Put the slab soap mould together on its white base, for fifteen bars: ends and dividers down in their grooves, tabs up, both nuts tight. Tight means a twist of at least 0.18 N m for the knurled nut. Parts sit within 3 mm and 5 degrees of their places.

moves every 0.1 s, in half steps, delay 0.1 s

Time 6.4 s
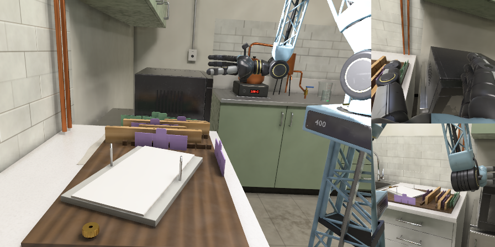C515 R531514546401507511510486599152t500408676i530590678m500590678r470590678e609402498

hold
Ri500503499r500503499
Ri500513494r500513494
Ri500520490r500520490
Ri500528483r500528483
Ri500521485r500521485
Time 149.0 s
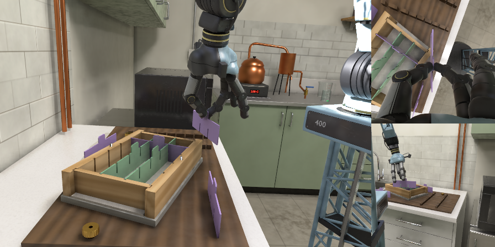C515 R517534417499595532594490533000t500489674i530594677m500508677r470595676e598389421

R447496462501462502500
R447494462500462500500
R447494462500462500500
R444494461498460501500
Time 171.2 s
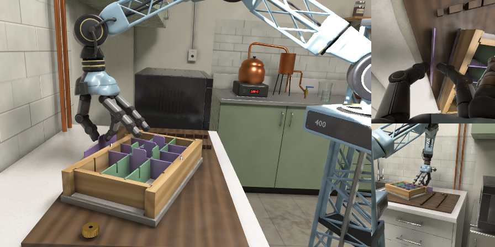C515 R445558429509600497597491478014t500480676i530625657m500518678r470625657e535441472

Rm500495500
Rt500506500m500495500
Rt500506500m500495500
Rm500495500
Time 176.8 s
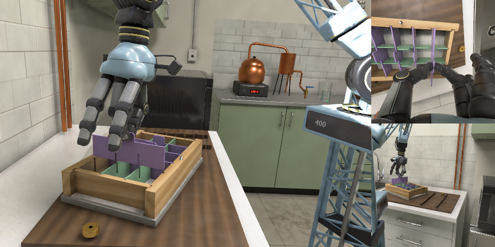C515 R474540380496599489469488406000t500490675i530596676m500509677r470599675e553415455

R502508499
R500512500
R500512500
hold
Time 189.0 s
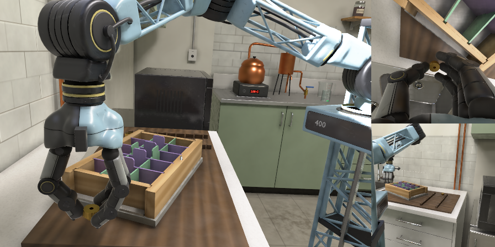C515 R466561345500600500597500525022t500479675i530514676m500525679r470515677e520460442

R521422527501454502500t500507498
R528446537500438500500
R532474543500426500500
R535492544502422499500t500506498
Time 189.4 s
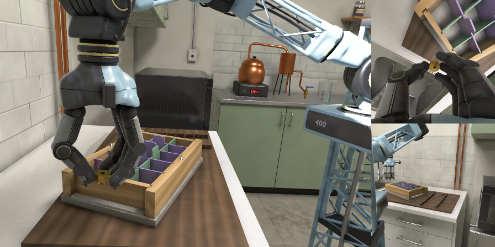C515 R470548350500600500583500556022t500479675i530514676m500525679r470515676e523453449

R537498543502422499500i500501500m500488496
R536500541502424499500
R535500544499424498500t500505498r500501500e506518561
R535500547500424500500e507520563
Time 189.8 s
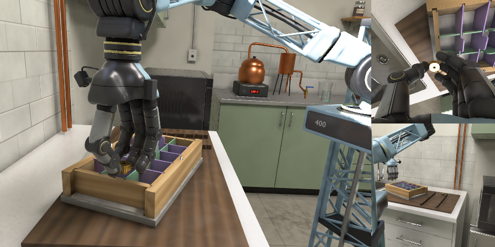C515 R477547359499600500542500591022t500479675i530515676m500525679r470515676e525453460

R535500544500424500500t500506498
R534500542502422499500t500508498i500499500m500488497r500499500
R535500544502422499500t500509497m500487496
R535500544502424499500
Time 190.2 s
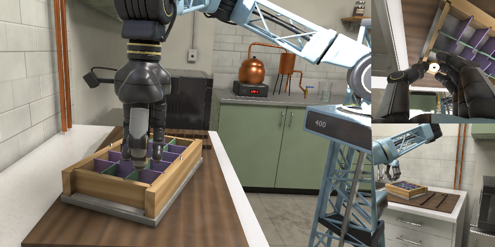C515 R484547368499600500488500599022t500479676i530515676m500524679r470515677e527457473

R535498544501424497500t500508497m500487496e512524555
R535500544501424497500t500507498m500489497e512528555
R534500545500422500500t500506498e513530557
R535500544500422500500i500501500r500501500
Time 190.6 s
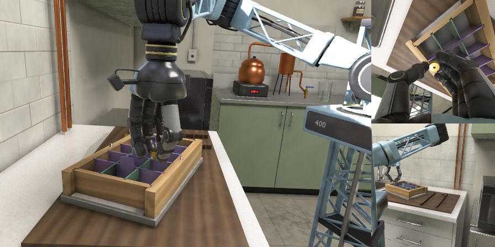C515 R491547377500600500439500579022t500479676i530514676m500525679r470515676e530461484

R536500541500424500500
R535500544502424499500t500505499
R534500542502426499500m500488496
R532500539502432499500
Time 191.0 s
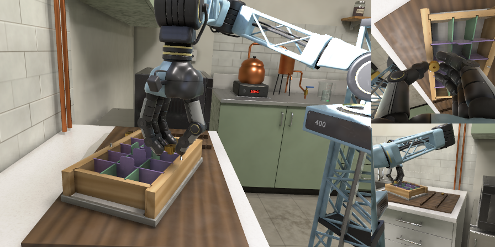C515 R499547386499600499407500537023t500478676i530515676m500524679r470516677e533465495

R524502532502444499500e511526534
R519508524502458499500m500490497
R512510514499474498500t500506498i500501501
R506506505499488498500
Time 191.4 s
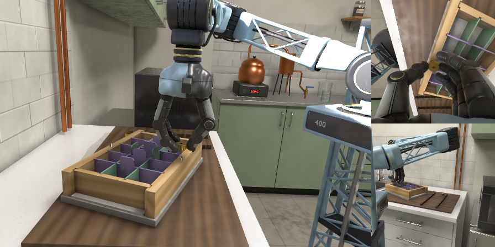C515 R503548392500600499400500501023t500478676i530515676m500524679r470516677e536470502

hold
R500500500502500499500m500491498r500501501
Rt500505498
R500500500
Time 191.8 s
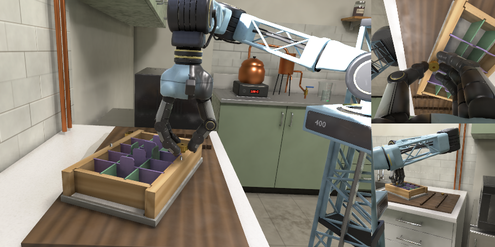C515 R504549392501600499400501498023t500478676i530516677m500524679r470516677e536471503

R499508498503500501500
R499514498504502499500t500504499
R499516498m500492497
R498512501i500501500
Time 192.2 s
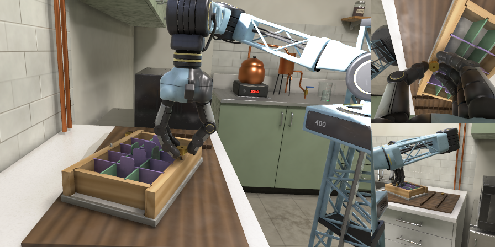C515 R503551392501600501400501499023t500478676i530516677m500524679r470517677e535471502

R499510503
R500508500m500492498r500501500
hold
R500502500t500505498m500491498
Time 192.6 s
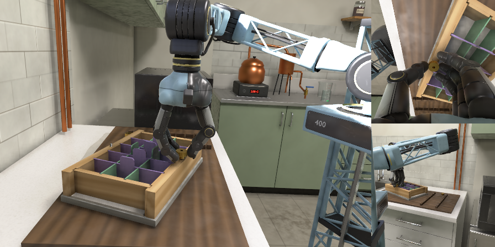C515 R503552392501600501400501499023t500477676i530517677m500524679r470517678e535472502

Ri500499500r500499500
hold
Rt500506498
R500502500501518502500t500507498
R500502500501552502500m500490497
R502502499501580502500t500506498m500491497e507474495
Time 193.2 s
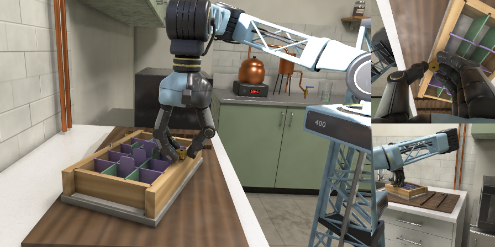C515 R503552392500600502400500507023t500477676i530516677m500523679r470516677e535472501

R500502500498590501500
R500502500498590501500m500492498
R500500500500590500500m500491498
R500500500500590500500
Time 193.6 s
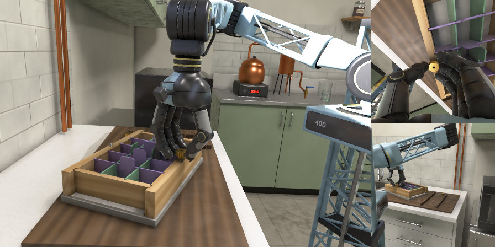C515 R503553392500600501423499564023t500478676i530516677m500523679r470516677e537465500

R500502500500592500500e509464489
R500500500499592503500
R500502500501590502500
R502500499500590500500e511462485
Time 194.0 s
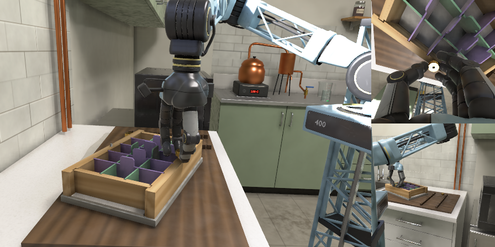C515 R503553392500600501476499597023t500477676i530516677m500523679r470516677e539457498

R500500500500592500500
R500502500498594501500
R500500500499594503500e515458480
R500500500501594502500
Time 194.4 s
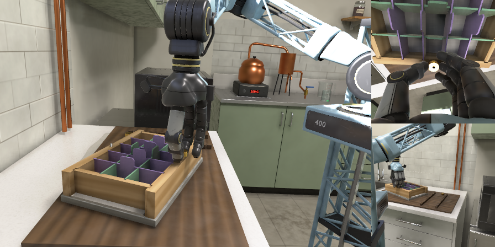C515 R503552392500600501547499588023t500477676i530516677m500523679r470516677e542446493

R500502500500594500500
R500500500500594500500
R501500502499596503500e519456475
R501500502501596502500
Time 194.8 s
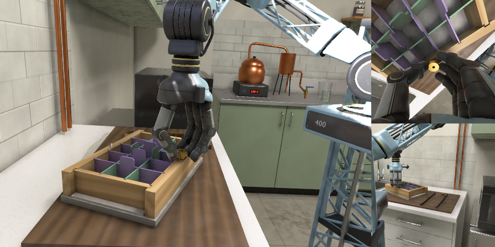C515 R503553392501600501587499548022t500477676i530516677m500523679r470516677e545439489

R501500502501598502500
R500500500500598500500
R500500500498598501500
R501500502499598503500
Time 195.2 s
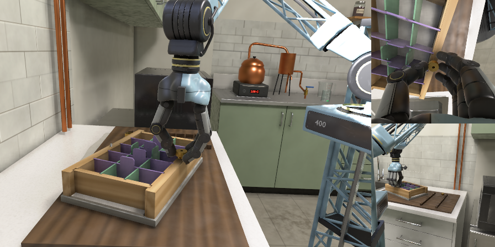C515 R503553392501600501596500474022t500477676i530516677m500523679r470516677e550427480

R501500502501598502500e523456460
R501500502501600502500
R501502502500602500500
R503500501500602500500
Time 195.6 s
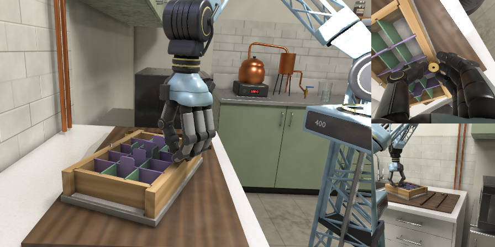C515 R503553392500600501564501423023t500477676i530516677m500523679r470516677e554421474

R503500501500602500500e523464452
R503500501501602502500
R503500501501602502500
R502500499501600502500e520470452
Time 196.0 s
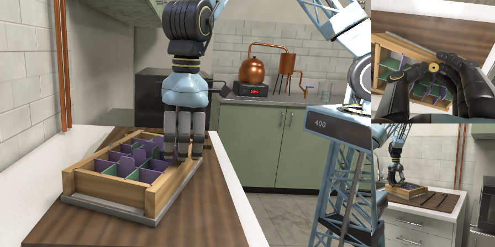C515 R503553392501600501498501400023t500477676i530516677m500523679r470516677e559413464

R503500501501580502500
R503502501500552500500
R503502501500534500500e517482464
R501502502500530500500e525474441
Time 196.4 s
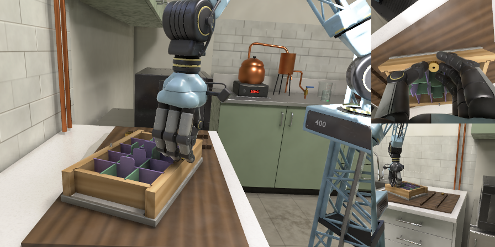C515 R503553392501600501450501413023t500478676i530516677m500523679r470516677e562408456

R502500499501528502500e531470425
R502500499501528502500t500505499e530472423
R503500501500528500500e528478425
R500500500500526500500e525482431
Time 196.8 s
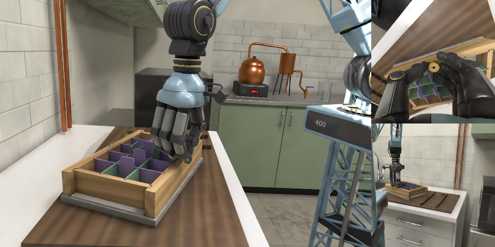C515 R503553392500600501433501426023t500478676i530516677m500524679r470516677e567403443

R500500500500516500500
Rt500504499m500492498r500501500
Ri500501500
Rt500503499
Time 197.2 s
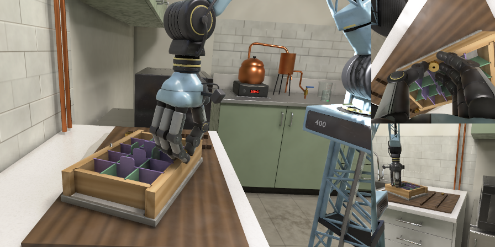C515 R503552392500600501426501432023t500478676i530516677m500524679r470517677e571400435

Rm500493498
Rt500501499m500497499
Rt500501500i500499500m500500501
Rt500499500i500500499m500501500
Ri500501500r500501500
Rt500499500i500502500m500501499r500502500
Rt500498500i500503501m500501500r500503500
Rt500495500i500506501m500505500r500506500
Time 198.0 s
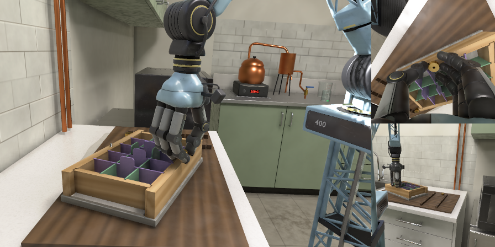C515 R503553392500600501426501432027t500476676i530517677m500526679r470518678e571400435

Rt500493499i500510500m500506499r500509500
Ri500509500m500504499
Rm500500499
hold
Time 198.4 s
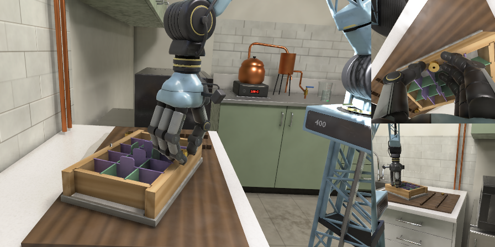C515 R503553392500600501426501432037t500470676i530527677m500531678r470527678e571400435

hold
R500500500500476500500m500499500
R500498500502436499500m500499500r500501500
R499496503502406499500
R498494501499398498500
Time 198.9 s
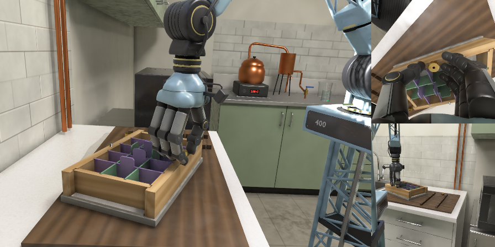C515 R503553392500600501441501420037t500469676i530528678m500529678r470528678e570401436

R498494501499398498500
R497496499499396498500
R497500499499396498500
R497500499499398498500
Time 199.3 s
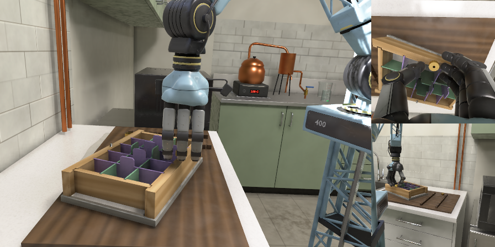C515 R503551392500600501509501400037t500469676i530528678m500529678r470529678e568402444

R500500500499398498500
R499500498500396500500
R500502500500396500500
R499502498499398498500
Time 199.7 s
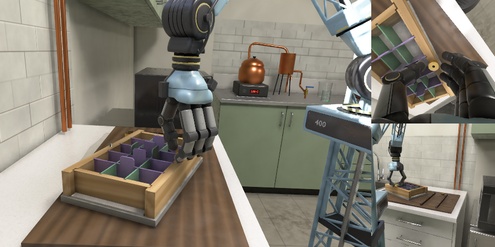C515 R503551392500600501573501431037t500469676i530528678m500529678r470529678e564406453

R499500498501398497500
R499500498501398497500e474536554
R501500497500398500500
R502502499499398498500
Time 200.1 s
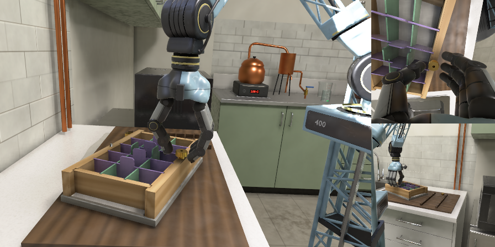C515 R502551392501600502600499497037t500469676i530528678m500529678r470529678e559412463

R502500499499396498500
R502500499499396498500
R502500499499398498500
R502500499499400498500
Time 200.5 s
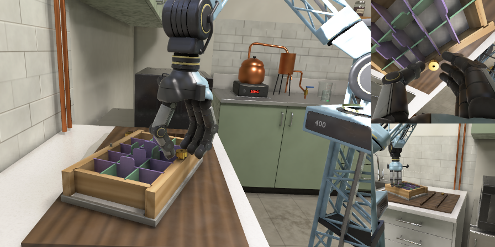C515 R503552392500600501577499564037t500469676i530528678m500529678r470529678e554420474

R502502499500400500500
R502502499500402500500
R503500501499402498500
R502500499499402498500
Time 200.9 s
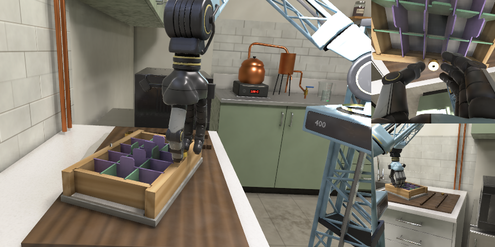C515 R503552392500600501518499598037t500469676i530528678m500529678r470529678e550429482

R501502502500404500500
R503502501502404499500e476552532
R502500499502406499500
R500500500501406497500
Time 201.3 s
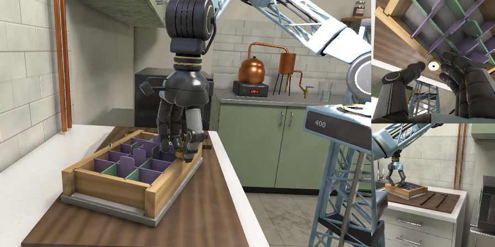C515 R503552392500600501452499587037t500469676i530528678m500529678r470529678e545439490

R501500502499406498500
R501500502499408498500
R501500502500408500500
R501502502502408499500
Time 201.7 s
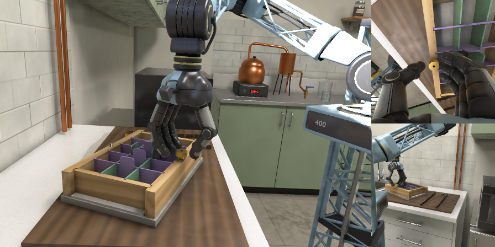C515 R503552392500600501408500540037t500469676i530528678m500529678r470529678e542449495

R502500499502408499500
R498500501501420497500e486544515
R498500501500452500500
hold
